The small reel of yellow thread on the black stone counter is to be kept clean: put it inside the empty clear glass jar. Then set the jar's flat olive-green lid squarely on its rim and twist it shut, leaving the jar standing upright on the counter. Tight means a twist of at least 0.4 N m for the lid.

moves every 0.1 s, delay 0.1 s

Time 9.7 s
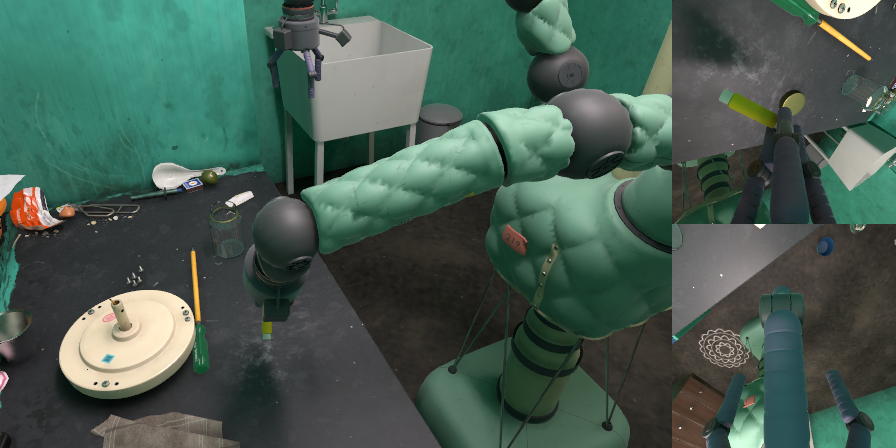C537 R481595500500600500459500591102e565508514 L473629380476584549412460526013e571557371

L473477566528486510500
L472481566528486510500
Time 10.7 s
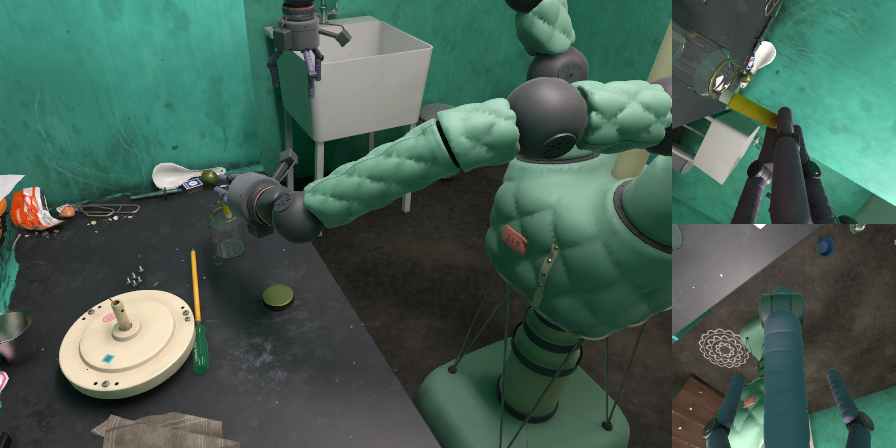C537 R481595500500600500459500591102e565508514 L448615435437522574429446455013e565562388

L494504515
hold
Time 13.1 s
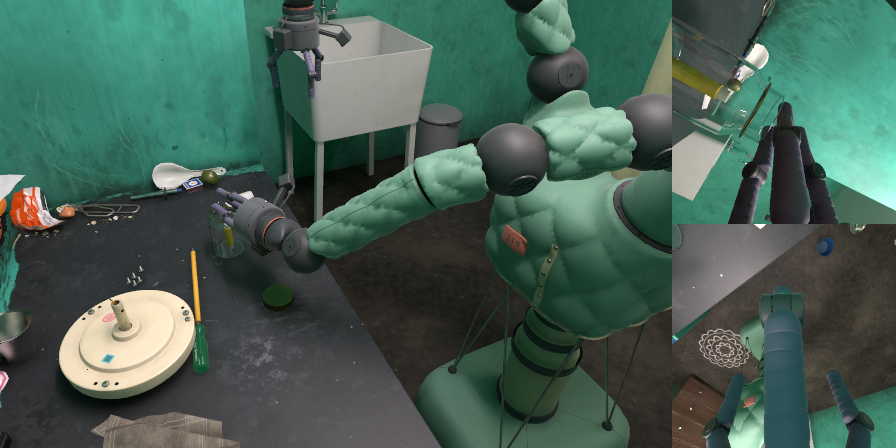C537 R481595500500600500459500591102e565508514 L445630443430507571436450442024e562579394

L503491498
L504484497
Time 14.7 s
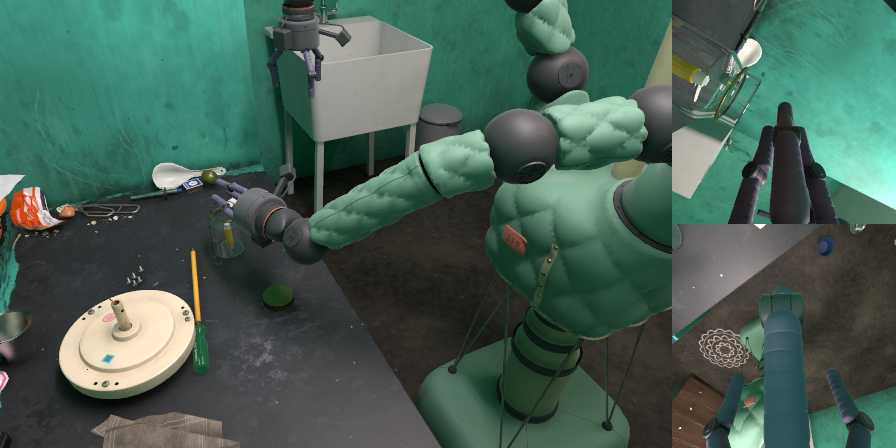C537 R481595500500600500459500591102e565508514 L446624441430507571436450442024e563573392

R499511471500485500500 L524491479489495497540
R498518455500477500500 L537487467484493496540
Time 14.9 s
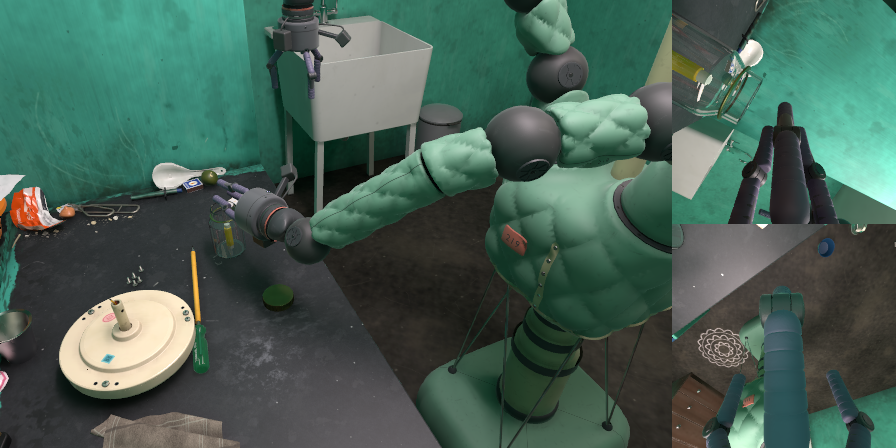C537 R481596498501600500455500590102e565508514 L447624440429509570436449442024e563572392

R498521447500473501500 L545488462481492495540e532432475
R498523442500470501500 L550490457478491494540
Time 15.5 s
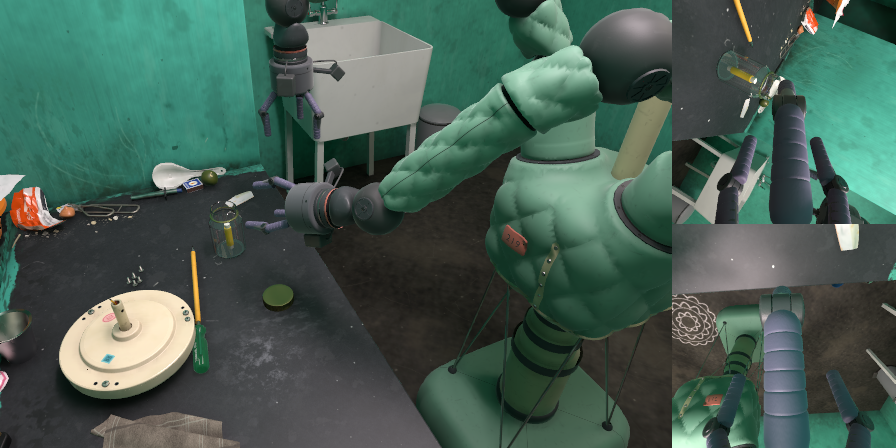C537 R479608470501600501417500556102e555513503 L470619419421538549440436453075e581540381

R496526437499467501500 L556499452476489492500
R497524442499470501500 L552500456478490493500
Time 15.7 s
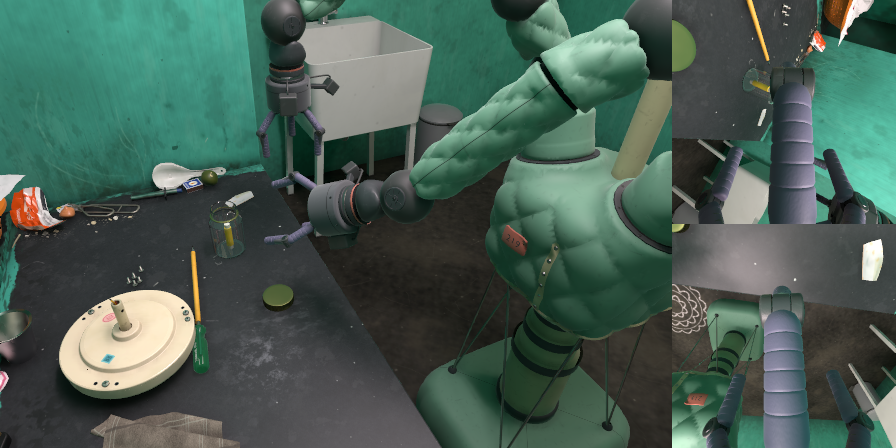C537 R478614457501600501406500534102e549518494 L482619409420549535440431459102e595529378

R498521449500474500500 L546501462480492494500
R498517456500477500500 L540500466483493495500
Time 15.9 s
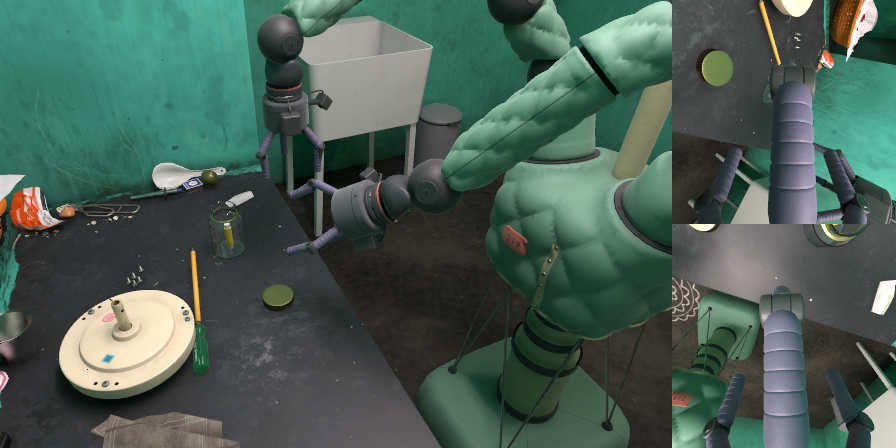C537 R477617449500600501402500521102e548520491 L488619403420554527440429463102e600528378

R498515462499480501500 L535500471485494495500
R498513466499482501500 L531500474487494496500
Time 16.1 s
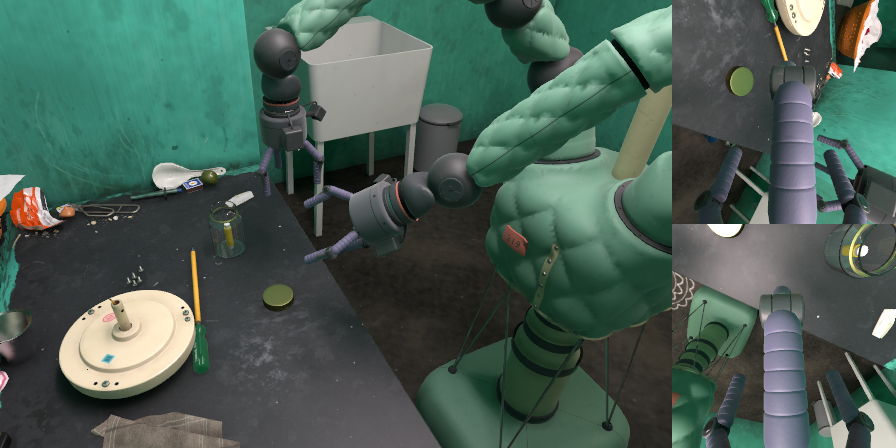C537 R477621441501600501400501505102e544524484 L496619396421559516439427469102e612528380

R499512470499484501500 L528499478488495496500
R499511471500485500500 L527500479489495496500
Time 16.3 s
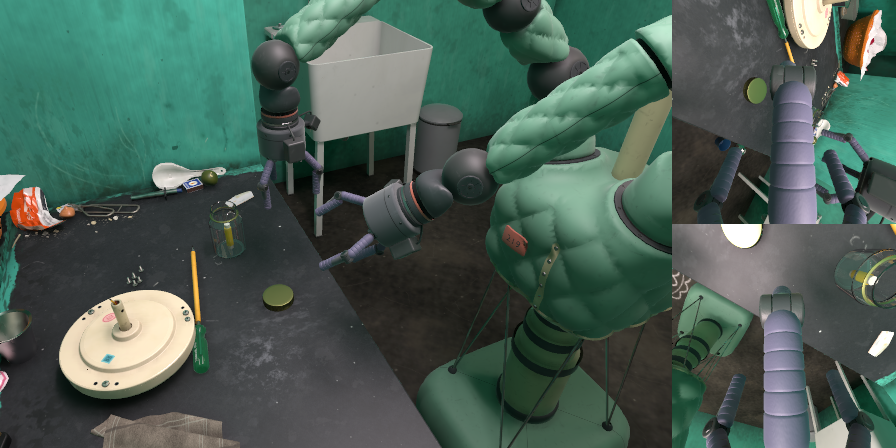C537 R476623436500600501400500497102e543526482 L499619393422561511438427471102e616529381

R499511472500486500500 L526499479490495496500e535521514
R499511473500487500500 L525500480490495497500e526512509
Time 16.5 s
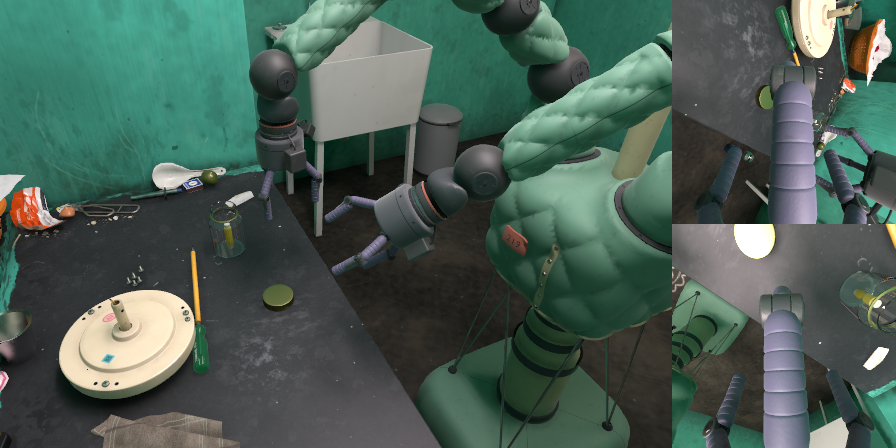C537 R476625432501600501401501488102e542528479 L504619390423564505437426475102e624533384

R499512475499487501500 L523499480490495497500e518502504
R499513476499487501500 L522499481490496497500e514496501
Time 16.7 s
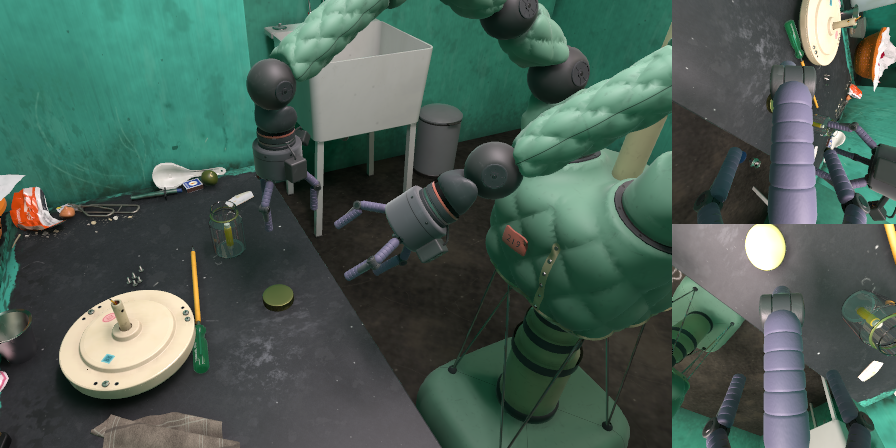C537 R476627427501600501402501481102e541531475 L508619386424565500437426477102e629536386

R499513476499487501500 L521498481491496497500e512495500
R499518471500484500500 L521498481491496498500e511494499
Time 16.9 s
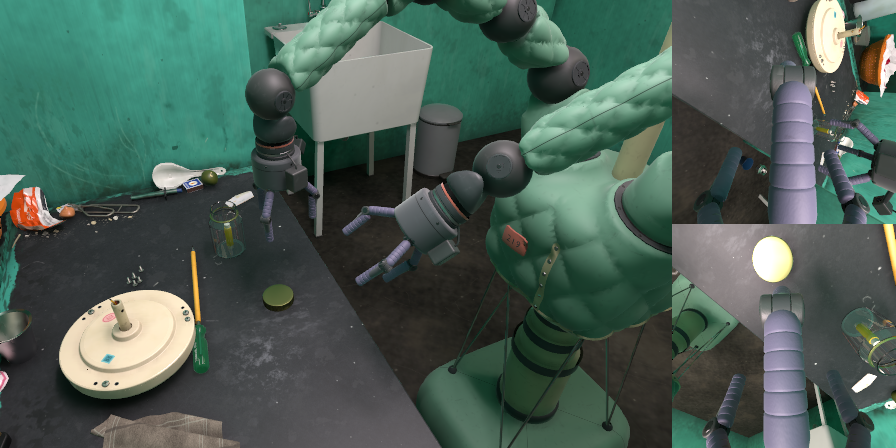C537 R475630423500600500404500473102e540533472 L511619383425566494436426480102e632536387

R498527465500477500500 L522498481491495498500e512495500
R498537462500471500500 L519499485492496498500e509496500
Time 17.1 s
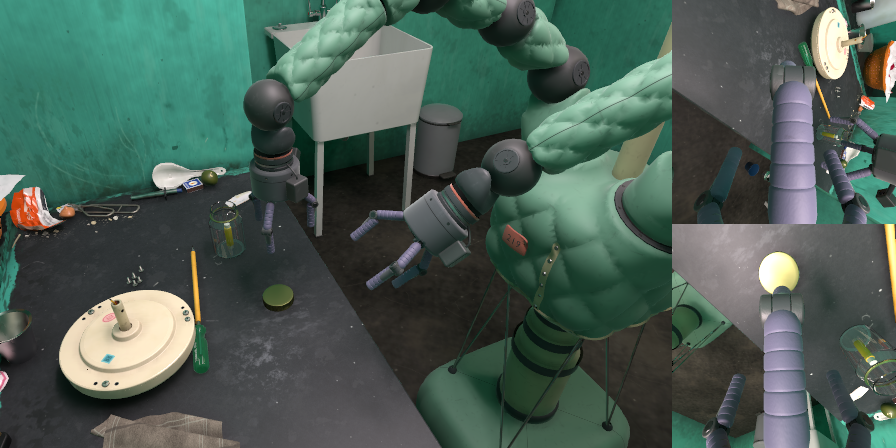C537 R475633418500600500407501464102e539536469 L515619380426567489436426482102e635535387

R498542466500467501500 L512498491
R498542475499468501500
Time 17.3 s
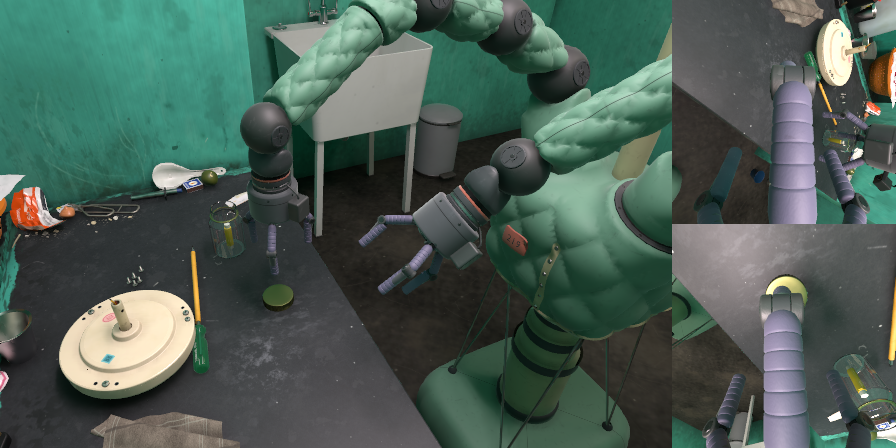C537 R474640411501600501414501448102e537542463 L518619377427567484435426484102e637534387

R499540485499472501500
R500535493499479500500
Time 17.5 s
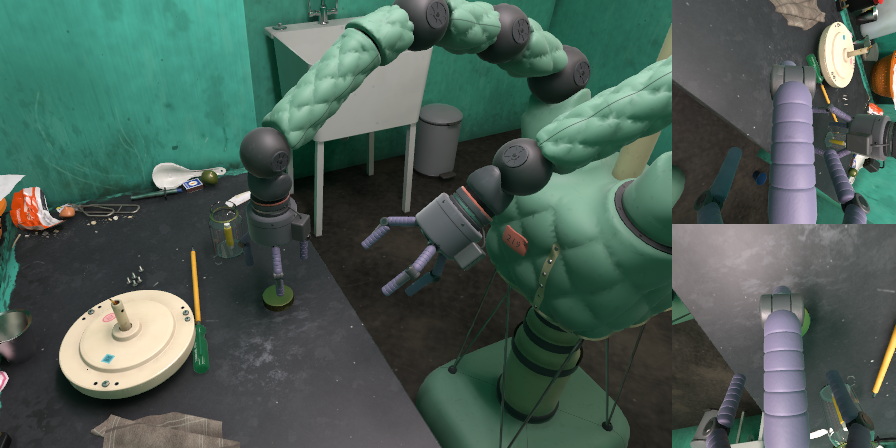C537 R474647407501600501426501433102e535548459 L518619376428567483435426484102e638533387

R501529498
R501521500
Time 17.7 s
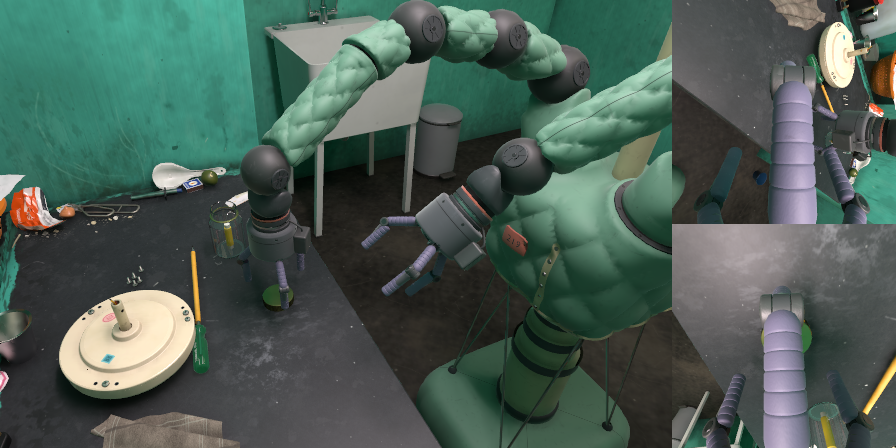C537 R474654406501600500435501424102e534553457 L518619376428567483435426484102e638533387

R501511500500499501500
hold
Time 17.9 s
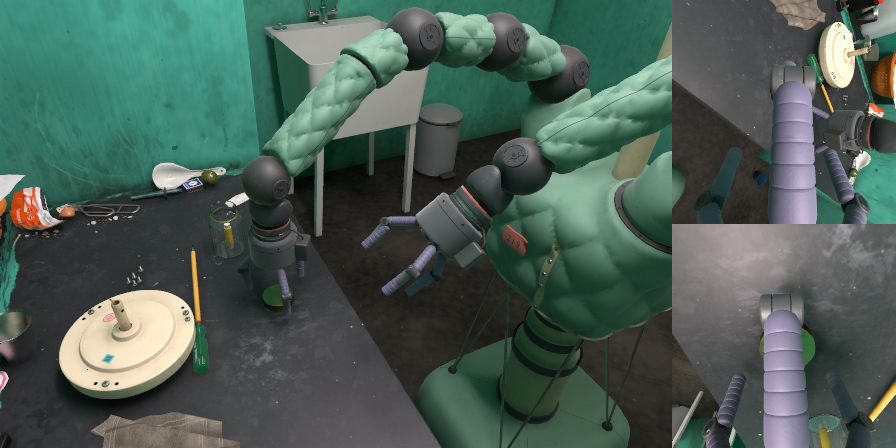C537 R474657406501600500436501423102e534556456 L518619376428567483435426484102e638533387

hold
hold
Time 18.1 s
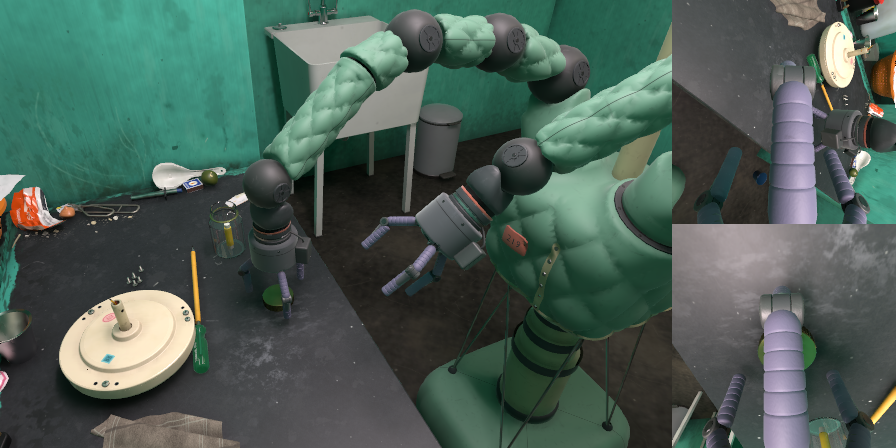C537 R474658406500600500436500423102e533557456 L518619376428567483435426484102e638533387

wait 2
R501497502 L500499501
R501496502
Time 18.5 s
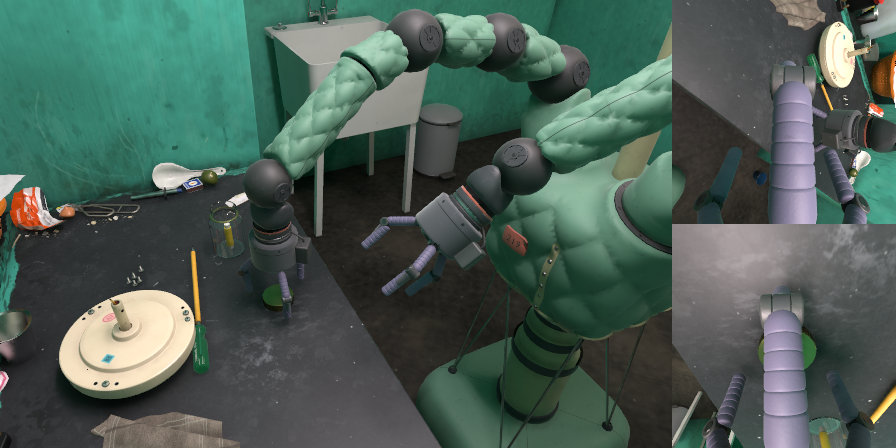C537 R474658406500600501436500423102e534556456 L518619376428567483435426484102e638533387

L500500502
L501499501
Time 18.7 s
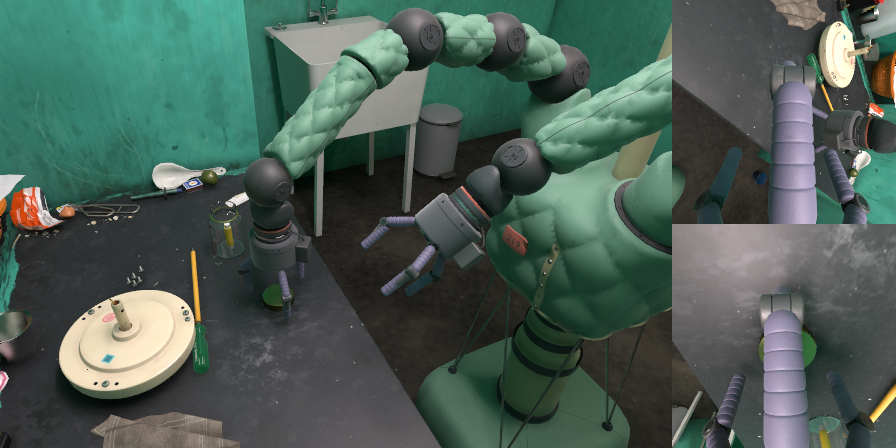C537 R474657406500600500436500423102e534556456 L518620377428567483435426484102e638533387

hold
hold
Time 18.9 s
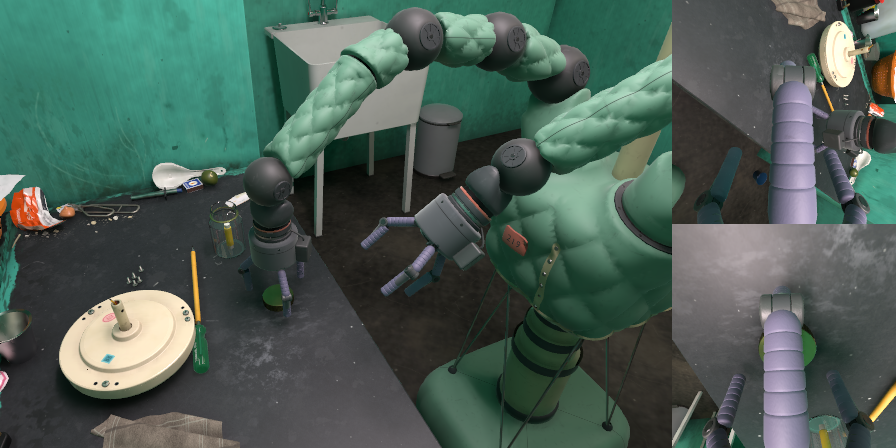C537 R474657406500600500436500423102e534556456 L518620377428567483435426484102e638534387

hold
R501500500500500500460
R500502500500500500460
R500502500500500500460
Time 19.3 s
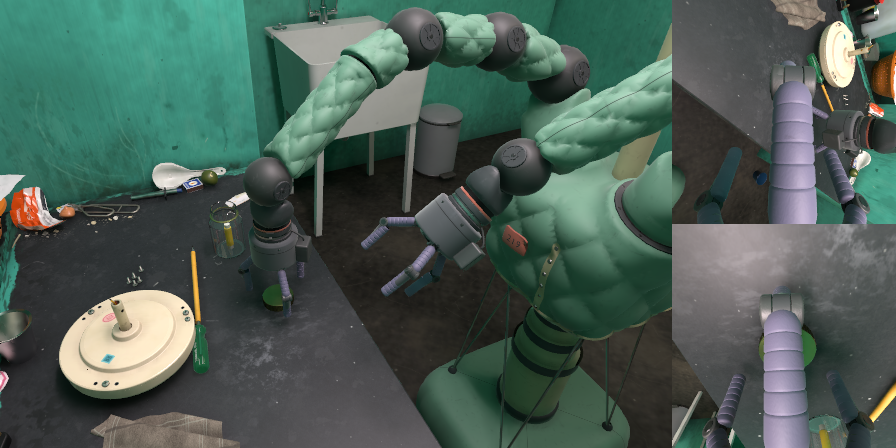C537 R474657406500600501436500423102e534556456 L518620377428567483435426484102e638534387

hold
R501498501500500500460
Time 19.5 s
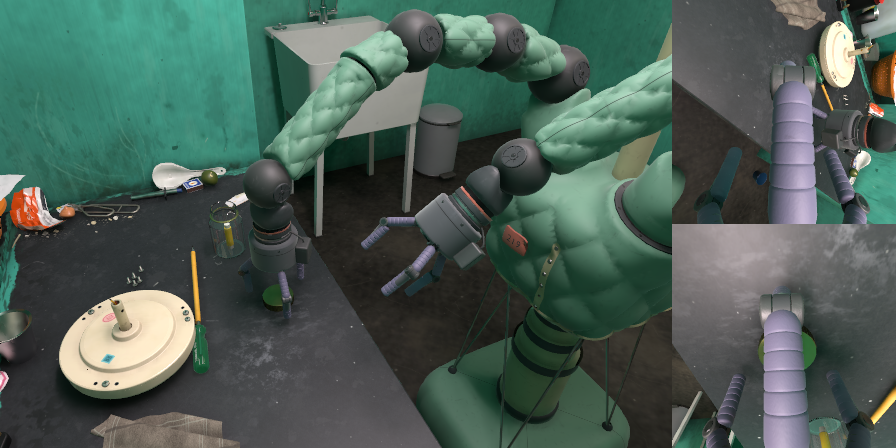C537 R474658406500600501436501423100e533557456 L518620377428567483435426484102e638534387

R501498501500500500460
R501498501500500500460
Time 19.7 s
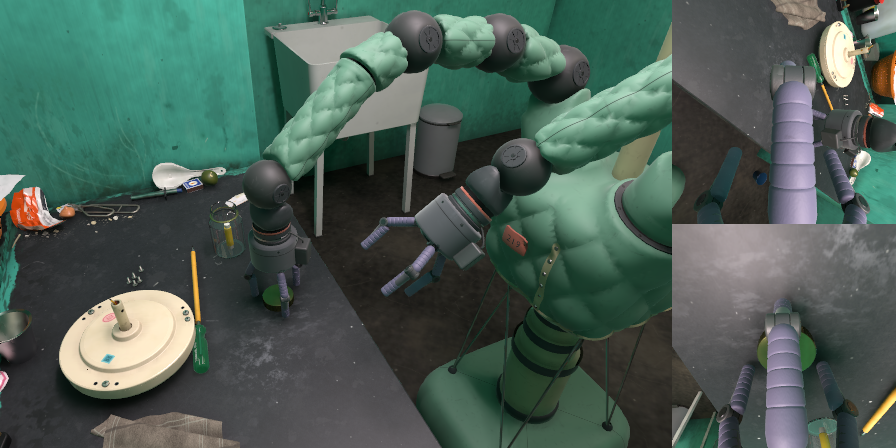C537 R474658406500600501436501423070e533557456 L518620377428567483435426484102e638534387

R501498500500500500460
R501498500500500500460
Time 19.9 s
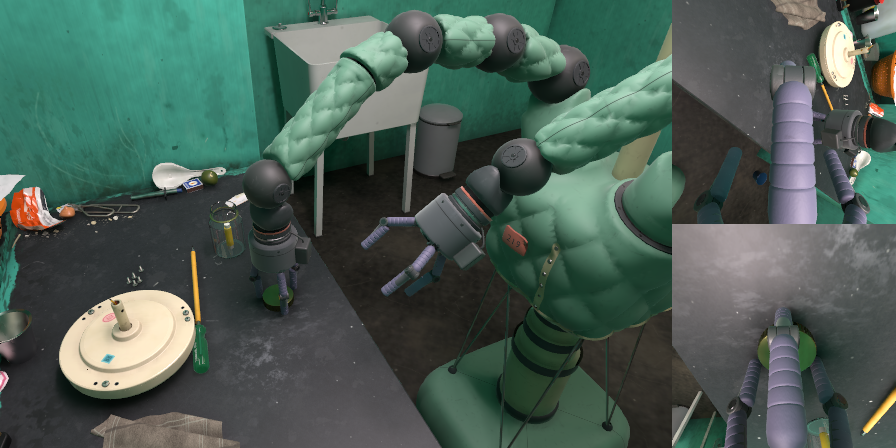C537 R474658406500600501436501423061e533557456 L518620377428567483435426484102e638534387

R501498500500500500490 L499499503
R501497501499500500490 L492500513500501500500e487500500
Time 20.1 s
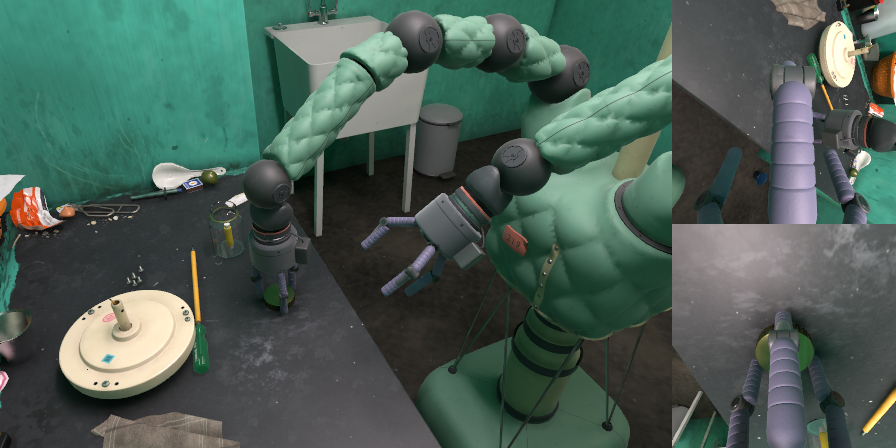C537 R474658406500600501436501423056e533557456 L518620377428567483435426484102e638534387

R500493501499500500490 L484502525e477500502
R499481503500497500500 L474504539500502500500e465500505
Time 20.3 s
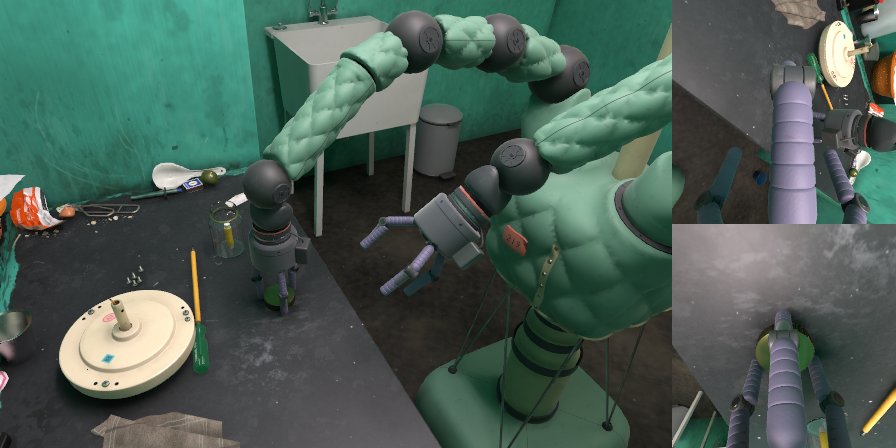C537 R474658406500600501436501423056e533557456 L517620378428567483435426484102e637534387

R497467505500493500500 L467506548500503500500e455500508
R493452510500487500500 L463507554500504500500e449499511
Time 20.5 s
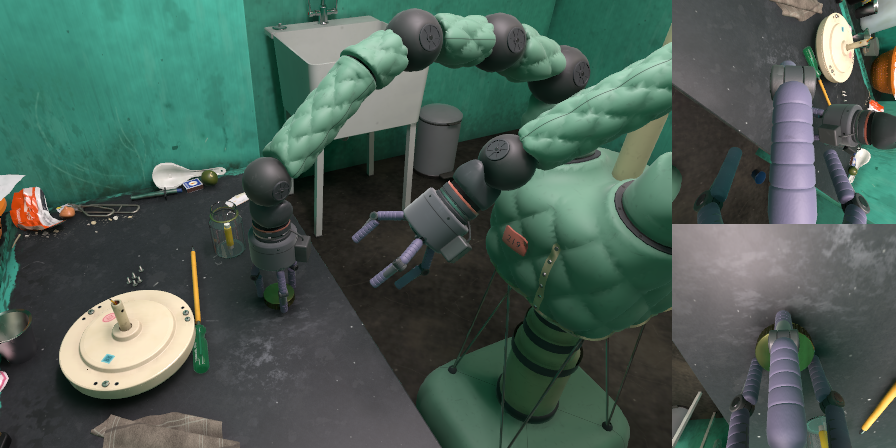C537 R474657406500600500437500422056e534556457 L513621383428567484435426485102e632533388

R488444517500482500500 L461507555500504501500e448502515
R482442526500479500500 L461507556500504501500
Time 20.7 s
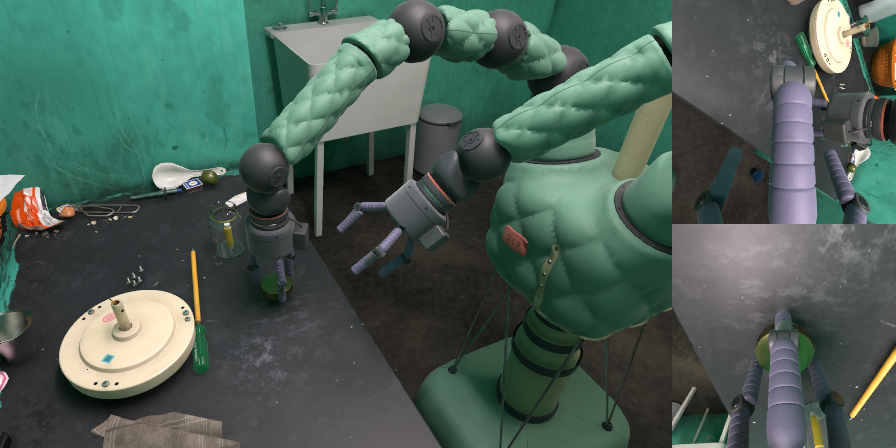C537 R472650407500600500442500419056e534552458 L507622392428567485434426486102e624533389

R476446533500477500500 L461507556500504501500
R470455540500476500500 L462507556500504500500
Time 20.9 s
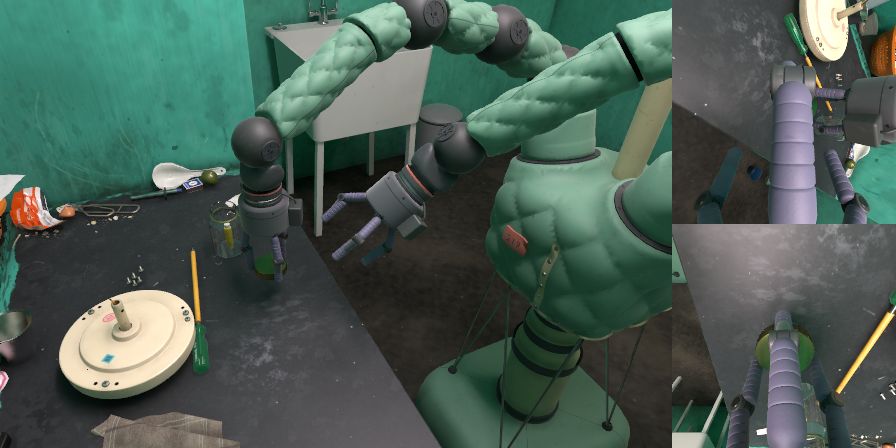C537 R470640410500600500452500412056e535547461 L500624401427567487434426488102e616533392

R465465545500475500500 L462507556500504500500
R462475550500476500500 L461507556500504501500
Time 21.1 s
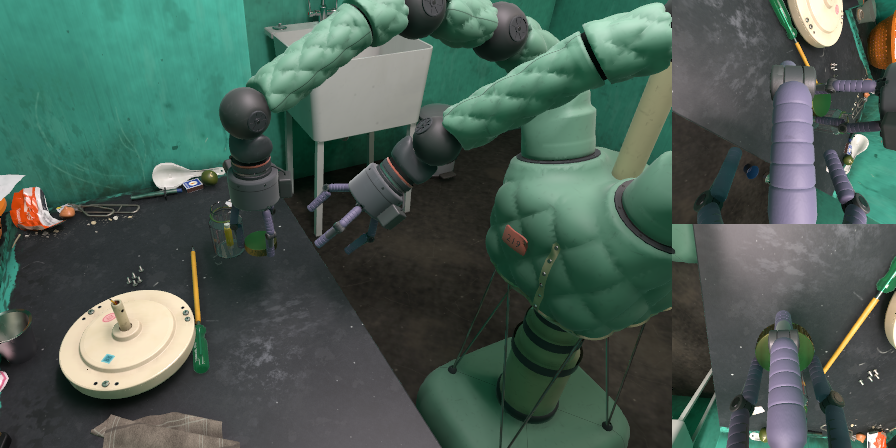C537 R463630419500600500468500405056e534545466 L492625413427567489433426490102e604536399

R461483552501478500500 L461507555500504501500
R462489550501480500500 L460510553500504501500
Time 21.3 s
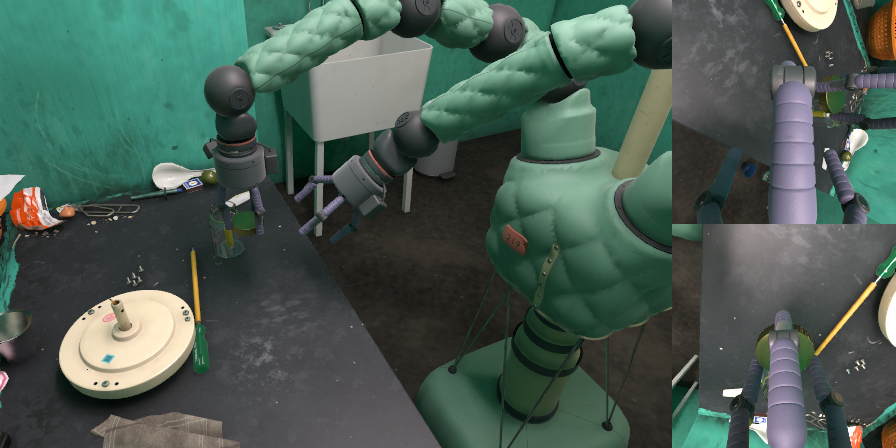C537 R458627425500600500479500402056e533546468 L487627420427567489433426491102e601537402

R466496545501481500500 L458512549500504501500e459528531
R475504534500483501500 L454519542500504500500e459536529
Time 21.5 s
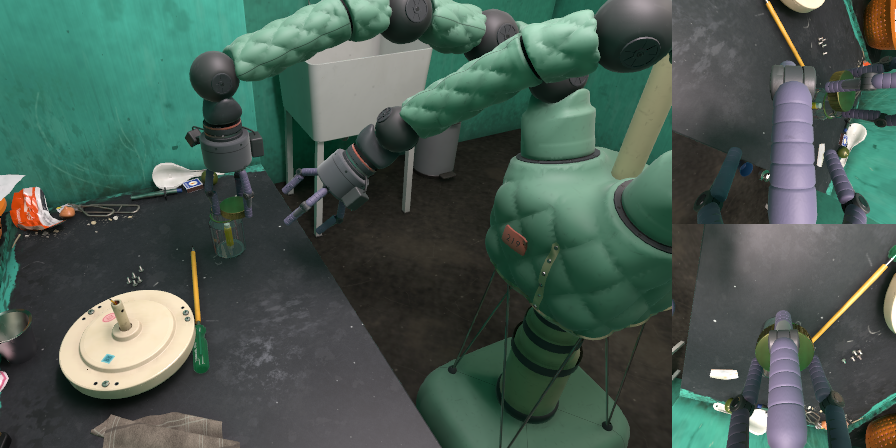C537 R451625434501600500491500400056e530550470 L480628429427567491433426492102e594540407

R485511521500486501500 L452524535501504500500e456541526
R494510510500491501500 L453528525501504501500
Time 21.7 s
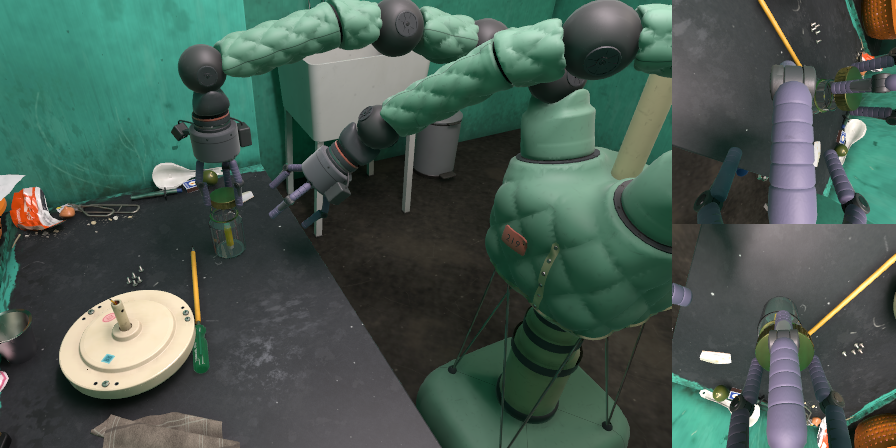C537 R446625441501600500501500400056e527556472 L472631437426567492433426494102e587545413

L456530515501504501500
L463528506
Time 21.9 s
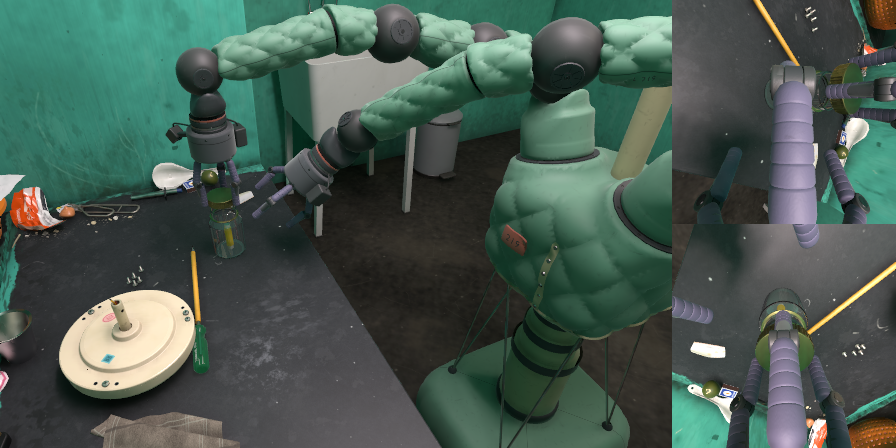C537 R444628443500600500508500400056e526558472 L464636442427568494433426495102e580552417

L470524501500502501500
L476519498
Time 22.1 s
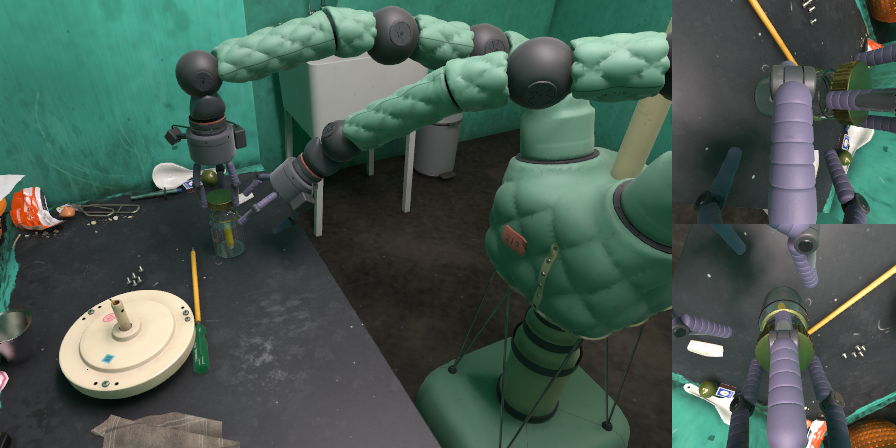C537 R443628443500600500509500400056e526559473 L455643444426568496432426496102e572562419

L481516497
L488509497
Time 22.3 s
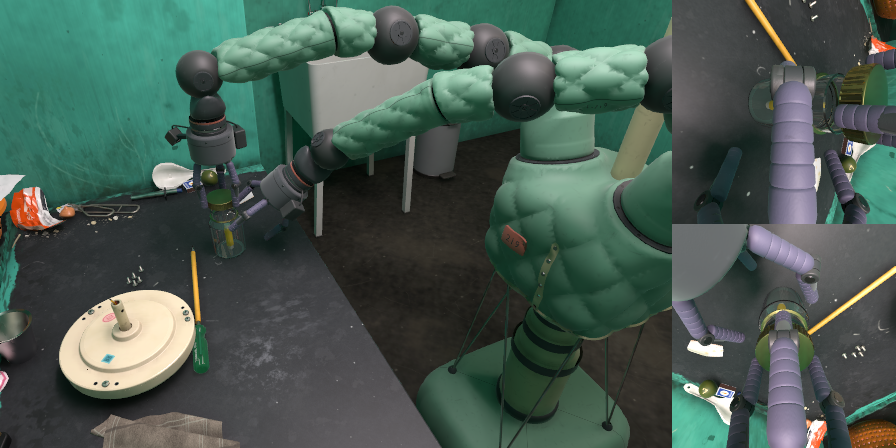C537 R443628443500600500509500400056e526559473 L452646444426567496433426497102e570564420

hold
hold
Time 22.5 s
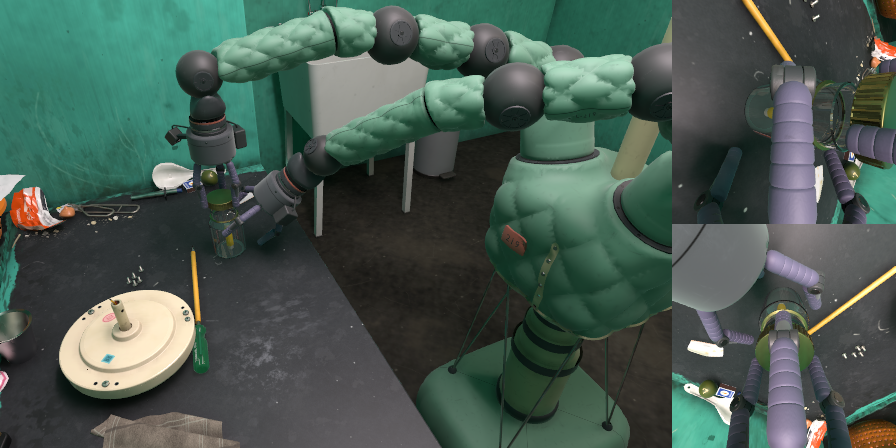C537 R443628443500600500509500400056e526559472 L449649444426567496433426497102e568568420

hold
hold
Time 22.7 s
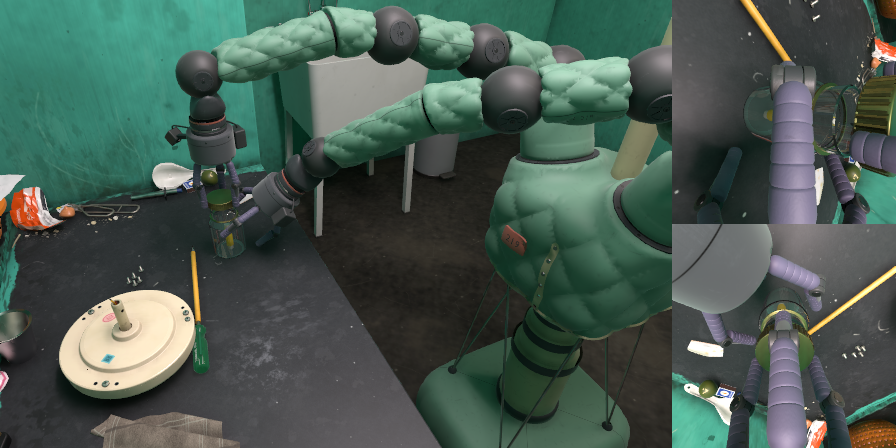C537 R444628443500600500509500400056e526559472 L449649444426567496433426497102e568568420

hold
R504498499 L502498498
L502497498
R504498499
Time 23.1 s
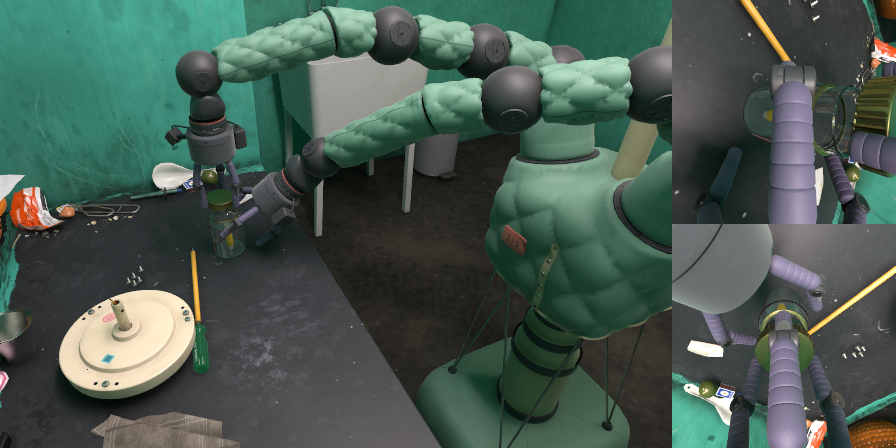C537 R444628443500600500509500400056e526559472 L448649444426567496433426497102e568568420

hold
hold
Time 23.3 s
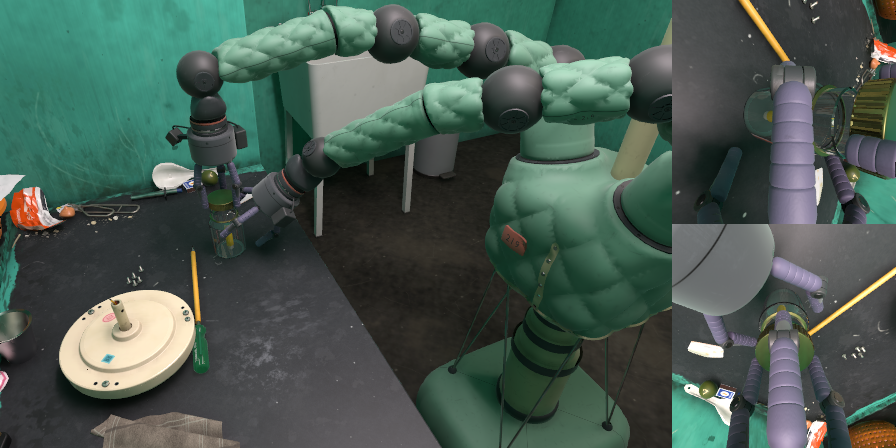C537 R444628443500600500509500400056e527558473 L449648443426567496433426497102e568568420

R502501500 L502499499
R502505500 L502500499
R502507500
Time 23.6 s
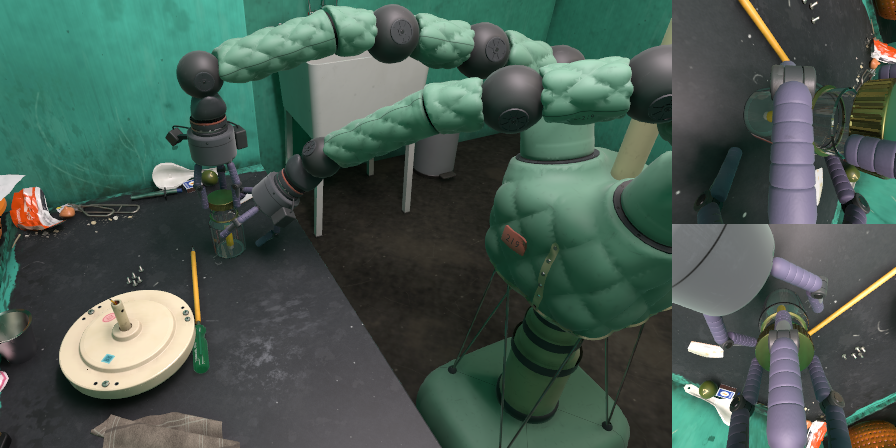C537 R444628443500600500509500400056e527558473 L449649443426567496433426497102e568568420

R502507500
R503506500
